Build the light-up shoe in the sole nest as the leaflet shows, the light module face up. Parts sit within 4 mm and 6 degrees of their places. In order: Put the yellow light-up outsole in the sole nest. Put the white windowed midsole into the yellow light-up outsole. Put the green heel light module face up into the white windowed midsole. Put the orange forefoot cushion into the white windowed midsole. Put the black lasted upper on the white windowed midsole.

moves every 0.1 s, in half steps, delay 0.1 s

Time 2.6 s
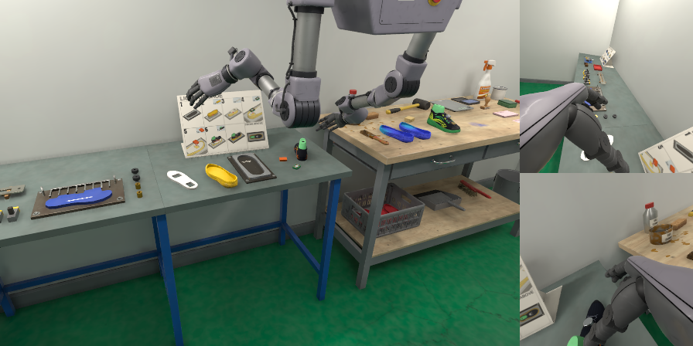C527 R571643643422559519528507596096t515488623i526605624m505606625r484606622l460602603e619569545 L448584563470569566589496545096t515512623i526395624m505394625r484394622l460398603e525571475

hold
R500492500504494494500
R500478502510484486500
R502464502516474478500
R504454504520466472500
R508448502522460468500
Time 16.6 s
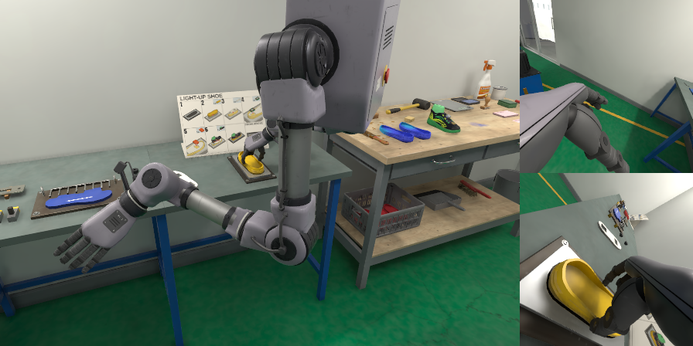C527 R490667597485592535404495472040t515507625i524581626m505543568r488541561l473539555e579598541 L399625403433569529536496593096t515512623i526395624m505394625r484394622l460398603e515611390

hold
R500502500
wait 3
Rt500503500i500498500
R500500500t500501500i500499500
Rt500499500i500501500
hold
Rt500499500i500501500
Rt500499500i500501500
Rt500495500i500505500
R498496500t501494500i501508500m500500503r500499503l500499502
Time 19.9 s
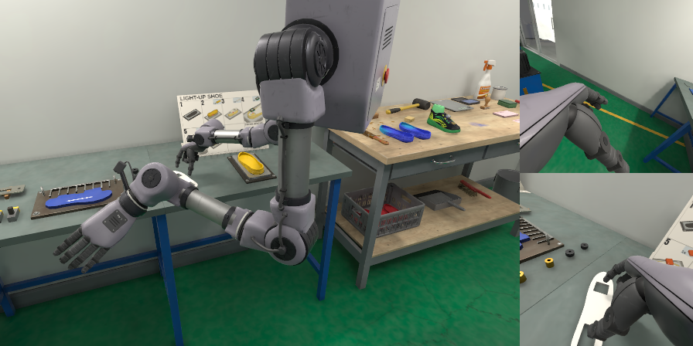C527 R421664567474593476439504579052t515500625i525592626m505543574r489540566l473538559e515599516 L399625403433569529536496593096t515512623i526395624m505394625r484394622l460398603e515611390

hold
hold
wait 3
R500502504
hold
R500500502
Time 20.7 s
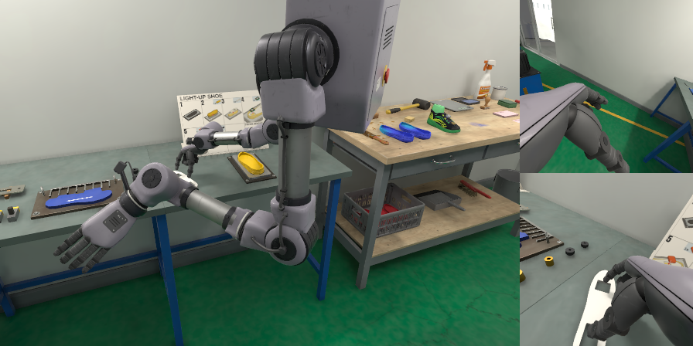C527 R421666566473593476440503580052t515500625i525592626m505543574r489540566l473538559e514598516 L399625403433569529536496593096t515512623i526395624m505394625r484394622l460398603e515611390

hold
hold
R498522500
R498544502
R500544502
R500530500
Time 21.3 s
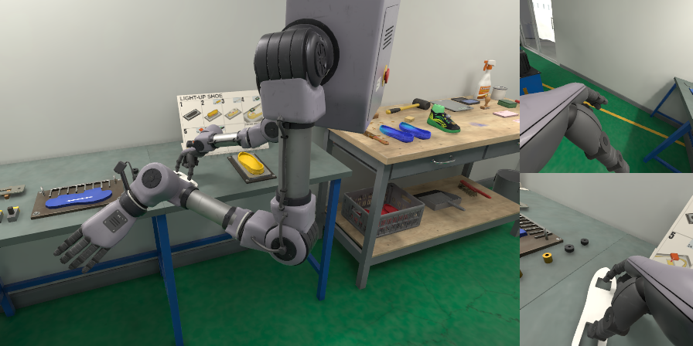C527 R421670567473593476439503580052t515500625i525592626m505543574r489540566l473538559e512597517 L399625403433569529536496593096t515512623i526395624m505394625r484394622l460398603e515611390

hold
R500506498
hold
hold
hold
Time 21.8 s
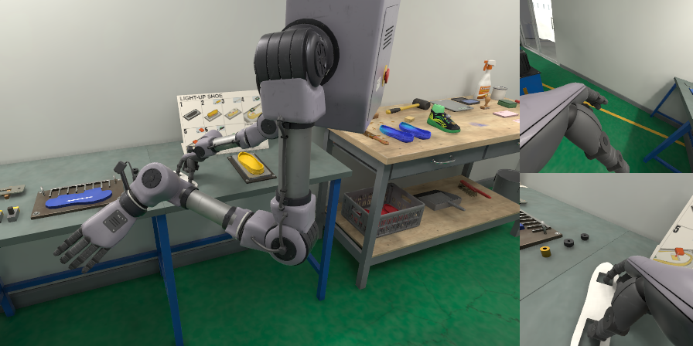C527 R421674567473593476440503580052t515501625i525592626m505543574r489540566l473538559e510595518 L399625403433569529536496593096t515512623i526395624m505394625r484394622l460398603e515611390

Rt500503500i500498500
Rt500506500i500495500
Rt500509500i499492500
Rt500510500i499490500
Rt500501500i500501500
Rt500503500i500498500m500500498r500500499l500500499
R500494500t500504500i500497500m500500497r500500497l500500497
R500484502i500495500m500500497
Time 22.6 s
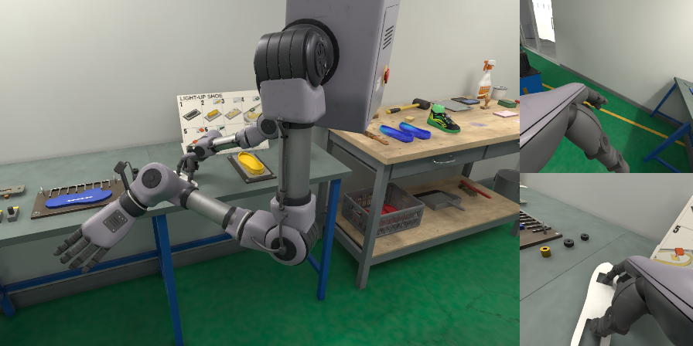C527 R421674567473593476440503580042t515508625i524586626m505543573r489540565l473538559e510595518 L399625403433569529536496593096t515512623i526395624m505394625r484394622l460398603e515611390

R510468506502502500500t500505500m500500497r500500497l500500498
R528454512502504498500t500505500i500496500m500500497r500500497l500500498
R554452522500506498500t500505500i500496500m500500497
R562464528500508500500t500499500i500498500m500500505r500500504l500500504
R540486518t500498500i500499500r500500505
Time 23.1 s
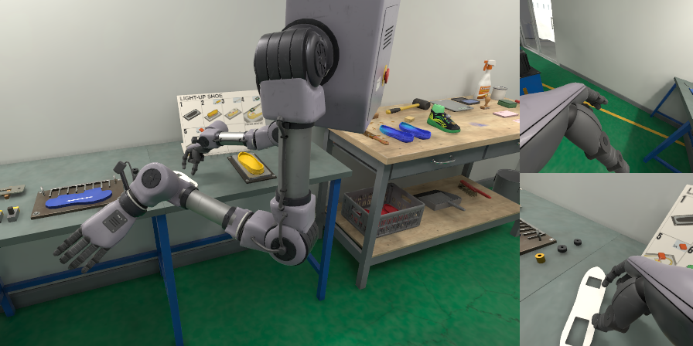C527 R428664570473594478442503582031t515515625i523579626m505543568r489540561l473538555e519601516 L399625403434569529536496593096t515512623i526395624m505394625r484394622l460398603e515611390

Rt500499500
Rt500501500
hold
R500500500
R492498496t500498500i500502500
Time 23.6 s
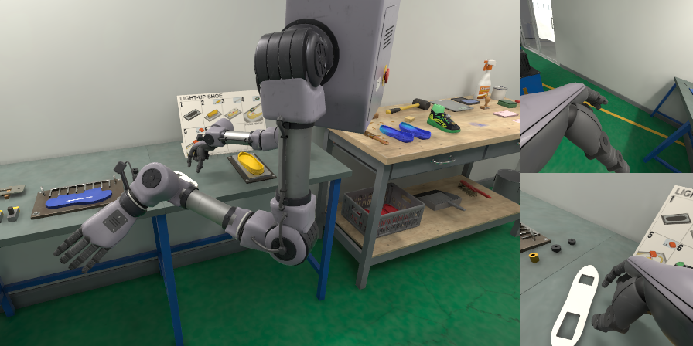C527 R431663571472594478444503583032t515514625i523579626m505543574r489540566l473538560e524603516 L399625403434569529536496593096t515512623i526395624m505394625r484394622l460398603e515611390

R466496486500494500500t500494500i501506500
R446498476498492500500t500491500i501509500
R448506478498492500500t500489500i501510500
R468516486t500492500i501507500
R486514492
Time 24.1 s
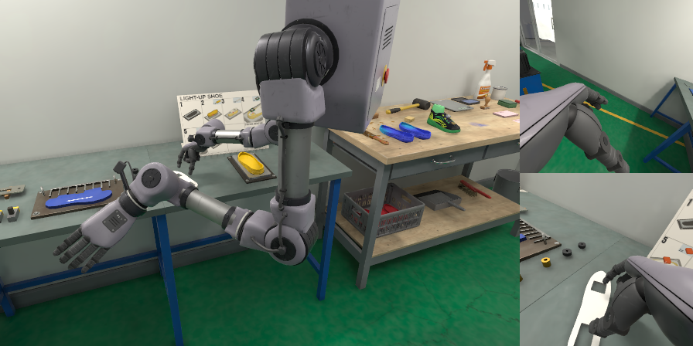C527 R422664568474593476440504580048t515503625i524590626m505543574r489540566l473538560e516600516 L398624403433569529536496593096t515512623i526395624m505394625r484394622l460398603e515611390

hold
hold
hold
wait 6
R498516500500500502500
R498532500
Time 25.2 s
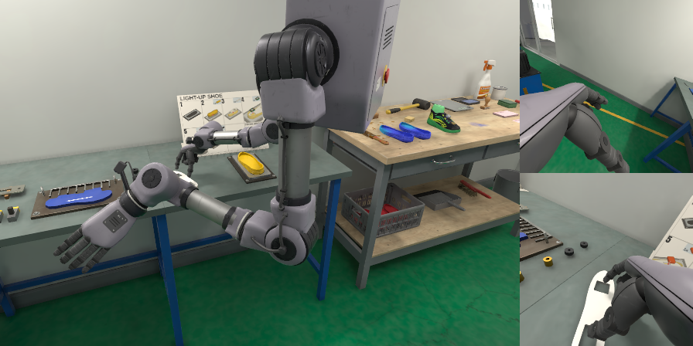C527 R421665567474593476440504580052t515501625i525592626m505543574r489540566l473538560e514598516 L399625403433569529536496593096t515512623i526395624m505394625r484394622l460398603e515611390

R500538500
R500534500
R500526500
R500516500
R500508500
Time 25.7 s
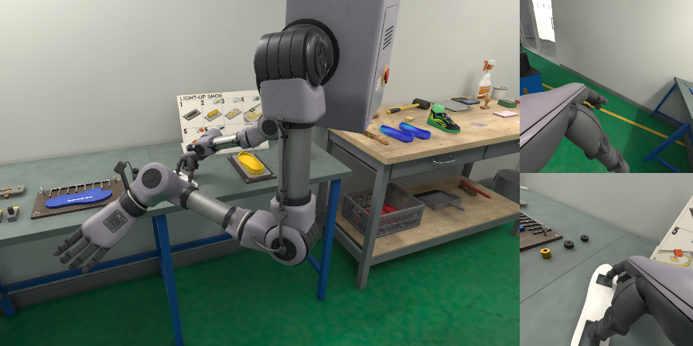C527 R420673567473593476440503580052t515501625i525592626m505543574r489540566l473538560e510595518 L399625403433569529536496593096t515512623i526395624m505394625r484394622l460398603e515611390

hold
R500500500
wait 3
Rt500504500i500497500
Rt500507500i499494500
Rt500510500i499491500
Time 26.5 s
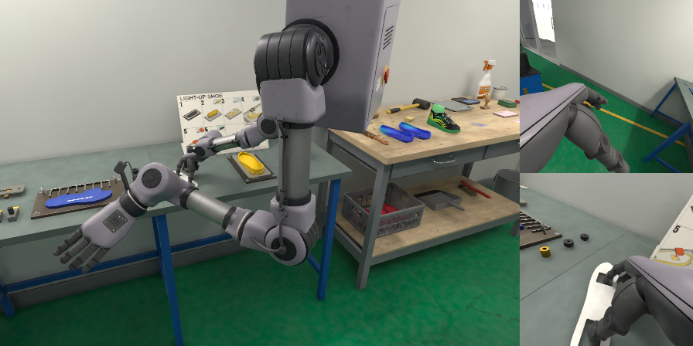C527 R421674567473593476440503580051t515501625i525591626m505543574r489540566l473538560e510595518 L399625403433569529536496593096t515512623i526395624m505394625r484394622l460398603e515611390

Rt500510500i499491500
Rt500501500i500501500
Rt501503500i500498500m500500497r500500498l500500498
R500490500r500500497
R504476502i500495500m500500497r500500497l500500497
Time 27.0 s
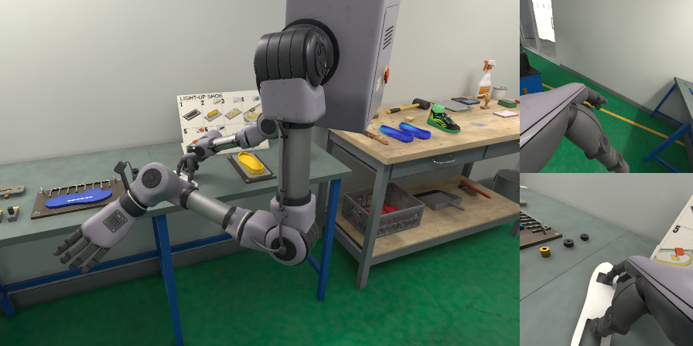C527 R421674567473593476440503580043t515508625i524587626m505543573r489540565l473538559e510595518 L399625403433569529536496593096t515512623i526395624m505394625r484394622l460398603e515611390

R518460508500502500500t500504500m500500497r500500497
R540452516500504500500t500505500i500496500m500500497r500500497l500500498
R568454530500508500500t499498500i500500499m500500504r500500504l500500503
R568468530500508498500t499500500i500498500
R538488518t500498500i500499500
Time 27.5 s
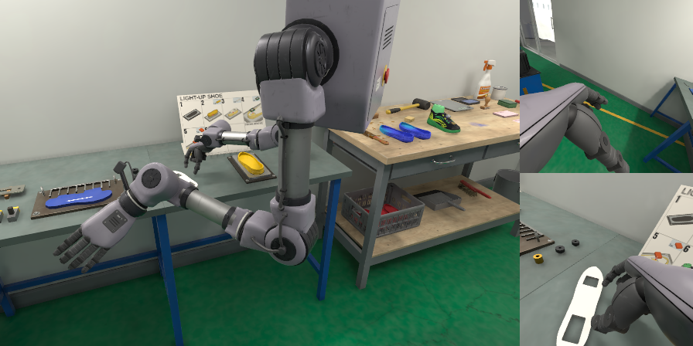C527 R431664571472593478443503582036t515511625i524581626m505543572r489540564l473538558e522602516 L399625403434569529536496593096t515512623i526395624m505394625r484394622l460398603e515611390

Rt500504500i499494500m500501500r500501500l500500499
R498500500t500501500i500498500m500500501r500500501l500499500
Ri500498500m500500501l500500501
Rt500501500i500501500r500500501l500500501
Ri500501500
